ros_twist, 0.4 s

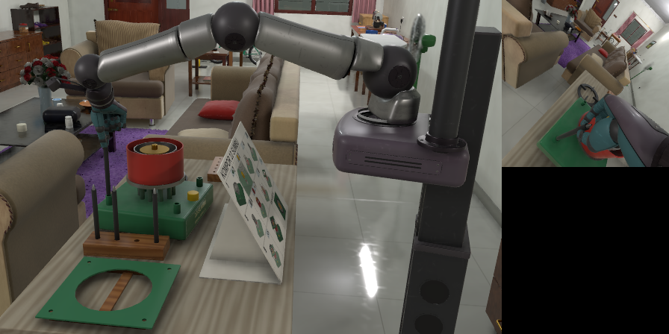R 747 71 246, 1 -2 -100, 31 -95 2, 0, tips 15 36 124, 16 57 125, 7 45 63, -10 43 56, -22 42 51. Base. Camera -3 1185 666, 28 -89 -35, -95 -31 3

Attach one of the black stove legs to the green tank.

twist: {linear: {x: 0.000, y: -0.001, z: -0.014}, angular: {x: 0.00, y: 0.00, z: 0.00}}
gripper: {position: 0.000}
thumb: {thumb_x: 0.000, thumb_y: 0.000, thumb_z: 0.000}
index: {index_x: 0.000, index_y: 0.000, index_z: 0.000}
middle: {middle_x: 0.000, middle_y: 0.000, middle_z: 0.000}
ring: {ring_x: 0.000, ring_y: 0.000, ring_z: 0.000}
little: {little_x: 0.000, little_y: 0.000, little_z: 0.000}
cmd_vel: {linear: {x: 0.000, y: 0.000}, angular: {z: 0.000}}
